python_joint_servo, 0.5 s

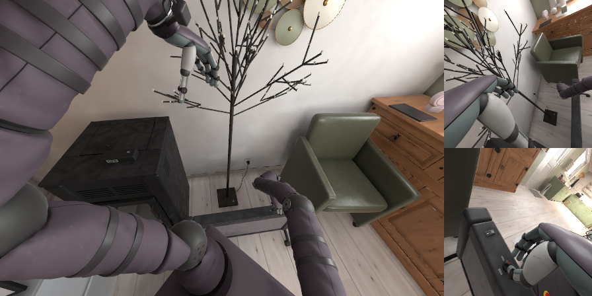R joints -25 99 3 53 -46 76 164, 593 31 508, -1 -1 -100, -26 -97 1, 18, tips 15 25 139, 21 58 140, 4 58 141, -13 59 136, -27 61 121. L joints 7 -29 15 90 -15 83 -1, 332 361 1300, 0 0 -100, -100 0 0, 114, tips 15 24 137, 21 -109 141, 4 -109 141, -13 -110 136, -28 -111 118. Torso joints 428. Camera 48 63 1479, 56 43 -71, 61 -79 0
right.servo_j([-0.437, 1.726, 0.045, 0.926, -0.808, 1.333, 2.869])
right.gripper.move(0.018)
right.move_thumb(0.015, 0.025, 0.139)
right.move_index(0.021, 0.058, 0.140)
right.move_middle(0.004, 0.058, 0.141)
right.move_ring(-0.013, 0.059, 0.136)
right.move_little(-0.027, 0.061, 0.121)
left.servo_j([0.115, -0.506, 0.257, 1.565, -0.256, 1.440, -0.019])
left.gripper.move(0.114)
left.move_thumb(0.015, 0.024, 0.137)
left.move_index(0.021, -0.109, 0.141)
left.move_middle(0.004, -0.109, 0.141)
left.move_ring(-0.013, -0.110, 0.136)
left.move_little(-0.028, -0.111, 0.118)
torso.move(0.428)

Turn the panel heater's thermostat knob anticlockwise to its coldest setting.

right.servo_j([-0.427, 1.790, 0.044, 0.851, -0.816, 1.334, 2.857])
